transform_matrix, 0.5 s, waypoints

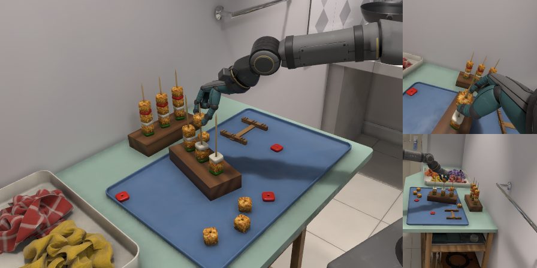R 530 256 165, 0 47 -88, 100 0 0, 12, tips 15 22 105, 16 55 106, 6 38 53. Base. Camera -141 634 578, 75 -42 -51, -51 -86 -5
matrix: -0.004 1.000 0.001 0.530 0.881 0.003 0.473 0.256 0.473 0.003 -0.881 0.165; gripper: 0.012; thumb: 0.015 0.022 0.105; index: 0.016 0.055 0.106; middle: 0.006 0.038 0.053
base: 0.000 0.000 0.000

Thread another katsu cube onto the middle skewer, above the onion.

matrix: -0.002 1.000 -0.003 0.529 0.883 0.003 0.469 0.257 0.469 -0.002 -0.883 0.105; gripper: 0.000; thumb: 0.013 0.042 0.099; index: 0.016 0.035 0.098; middle: 0.006 0.037 0.053
